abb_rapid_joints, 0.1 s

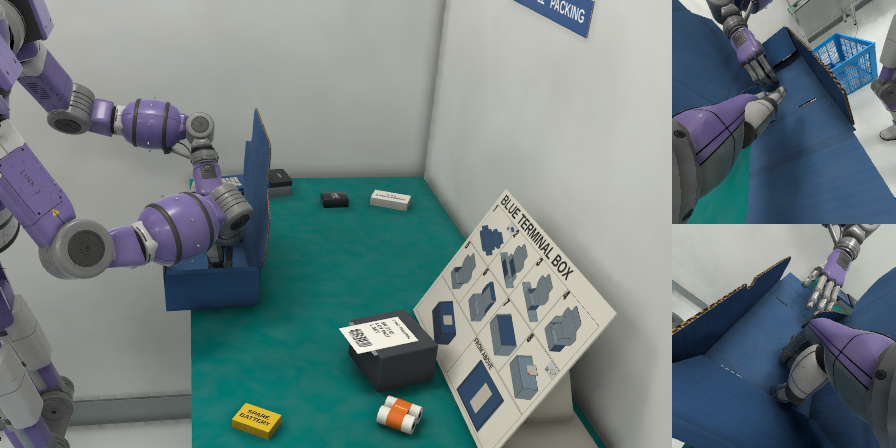R joints 37 14 -38 80 57 -76 -62, 408 -9 839, 1 -4 -100, -4 100 -4, 36, tips 15 21 124, 21 73 126, 4 72 126, -12 73 121. L joints 25 37 -17 78 82 -76 -82, 395 239 834, 1 -10 -100, -16 98 -10, 29, tips 56 -104 74, 27 -144 97, 5 -153 102, -18 -144 98. Torso joints 530. Base. Camera 337 -1369 1646, 20 87 -45, 98 -19 6
T_ROB_R: MoveAbsJ [37.5,14.2,-38.1,79.7,57.4,-76.4,-61.9], vmax, fine, tool0;
T_ROB_R: g_MoveTo 36.4;
T_ROB_R: Set_thumb [15.1,21.3,124.2];
T_ROB_R: Set_index [21.1,72.9,126.0];
T_ROB_R: Set_middle [3.7,72.4,126.0];
T_ROB_R: Set_ring [-12.3,72.7,121.0];
T_ROB_L: MoveAbsJ [24.8,37.3,-17.5,77.9,82.0,-75.8,-82.0], vmax, fine, tool0;
T_ROB_L: g_MoveTo 29.4;
T_ROB_L: Set_thumb [55.8,-103.9,74.0];
T_ROB_L: Set_index [26.9,-143.5,96.7];
T_ROB_L: Set_middle [5.1,-153.0,101.8];
T_ROB_L: Set_ring [-18.0,-144.0,98.4];
Set_torso [529.6];
Set_base [0.0,0.0,0.0];

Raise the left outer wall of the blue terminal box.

T_ROB_R: MoveAbsJ [37.5,13.9,-38.6,78.8,56.5,-76.0,-61.9], vmax, fine, tool0;
T_ROB_R: g_MoveTo 43.0;
T_ROB_R: Set_thumb [14.7,20.7,124.3];
T_ROB_R: Set_index [21.1,82.9,127.0];
T_ROB_R: Set_middle [3.4,72.9,126.4];
T_ROB_R: Set_ring [-12.3,71.8,121.0];
T_ROB_L: MoveAbsJ [25.3,36.8,-17.8,77.6,81.7,-75.7,-81.8], vmax, fine, tool0;
T_ROB_L: g_MoveTo 29.7;
T_ROB_L: Set_thumb [55.7,-103.9,74.0];
T_ROB_L: Set_index [27.3,-143.4,96.9];
T_ROB_L: Set_middle [5.6,-153.5,100.9];
T_ROB_L: Set_ring [-18.1,-144.8,97.5];
Set_base [0.1,0.0,0.0];
